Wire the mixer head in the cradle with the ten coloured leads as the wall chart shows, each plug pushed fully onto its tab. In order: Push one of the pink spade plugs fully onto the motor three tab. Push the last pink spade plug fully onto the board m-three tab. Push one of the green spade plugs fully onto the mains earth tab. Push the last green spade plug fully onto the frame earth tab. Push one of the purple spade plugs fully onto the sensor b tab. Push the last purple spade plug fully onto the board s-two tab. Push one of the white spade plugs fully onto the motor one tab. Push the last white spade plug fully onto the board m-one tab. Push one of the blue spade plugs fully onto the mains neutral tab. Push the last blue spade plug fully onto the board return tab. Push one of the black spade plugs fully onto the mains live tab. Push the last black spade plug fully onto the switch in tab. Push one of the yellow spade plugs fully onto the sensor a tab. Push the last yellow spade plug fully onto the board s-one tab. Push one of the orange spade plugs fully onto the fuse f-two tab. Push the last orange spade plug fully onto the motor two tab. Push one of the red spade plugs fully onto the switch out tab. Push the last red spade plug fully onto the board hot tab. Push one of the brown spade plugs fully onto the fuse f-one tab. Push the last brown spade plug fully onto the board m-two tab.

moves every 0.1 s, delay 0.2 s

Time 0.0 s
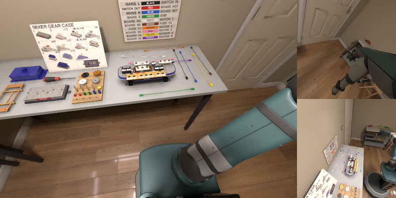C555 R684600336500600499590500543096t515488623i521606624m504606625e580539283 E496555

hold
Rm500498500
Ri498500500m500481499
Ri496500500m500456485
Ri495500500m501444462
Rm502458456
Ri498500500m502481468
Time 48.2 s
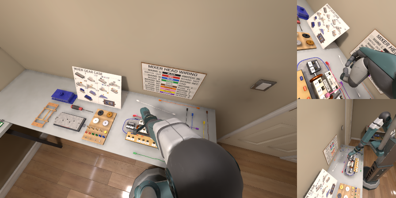C558 R494677328487599507485491598000t518536605i519556606m506544573e522553253 E582558

R487532537489522514500
R489541532492517510500
R492547524495511506500
R495547516498506503500
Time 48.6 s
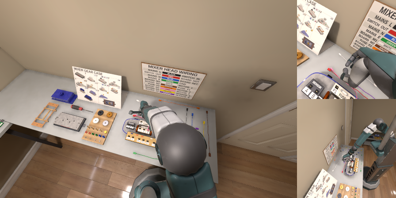C558 R488688344466594496518511598001t518535606i518559608m506544574e519567264 E582558

R497544510
R498537506
R498530505501500500500
R499522504
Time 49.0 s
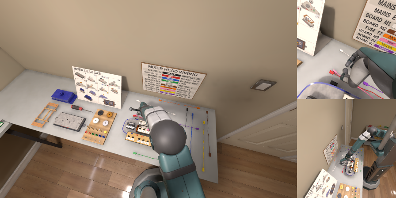C558 R484707351460591495528518594002t518535606i518559608m506544574e516586273 E582558

R500516502
R500508501
R500503500
hold
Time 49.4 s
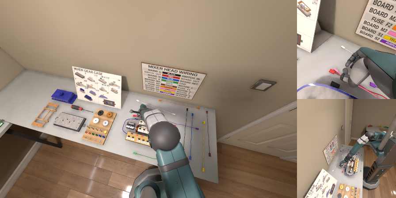C558 R484717353459591495528518594002t518535606i518559608m506544574e516596276 E582558

hold
R501490501
R501479502
R501466504500497498500
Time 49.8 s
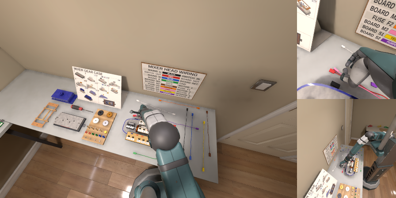C558 R484718353459591495528517595002t518535606i518559608m506544574e515597276 E582558

R502460504500493495500
R502463504500485490500
R502472502500478485500
R501482501500474484500
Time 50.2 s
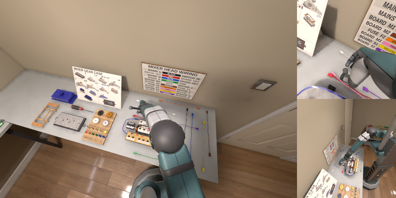C558 R484704355465593493522515596002t518535606i518559608m506544574e517587274 E582558

R500488500500473484500
R501491499499473484500
R501492499499473485500
R501492499500473486500
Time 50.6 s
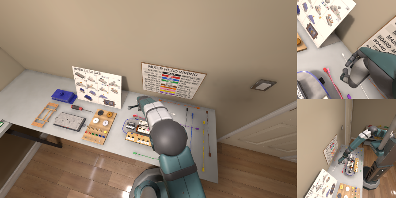C558 R486696355492599485487514598002t518535606i518559608m506544574e517582272 E582558

R501493498500472486500
R501492498500472486500
R502493498499472487500
R502492498499471487500
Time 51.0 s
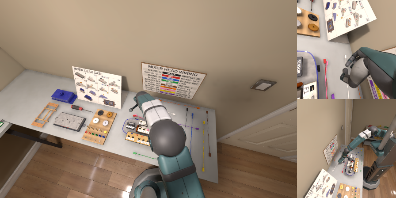C558 R488693354519597487453521586002t518535606i518559608m506544574e516582271 E582558

R502493497499471487500
R502493497499472488500
R503493497499473489500
R503493498499475490500
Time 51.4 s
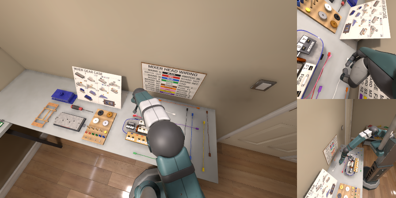C558 R489690354541591499427533559002t518535606i518559608m506544574e515582271 E582558

R503494498499477492500
R502495498499481493500
R502496498499485495500
R502497499500489496500
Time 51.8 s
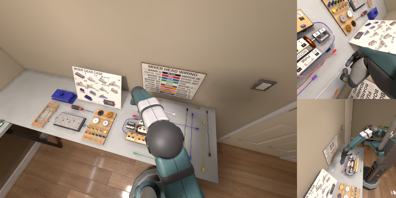C558 R491687354551585514416545530002t518535606i518559608m506544574e514581270 E582558

R501498499500493498500
R501499499500496499500
hold
hold
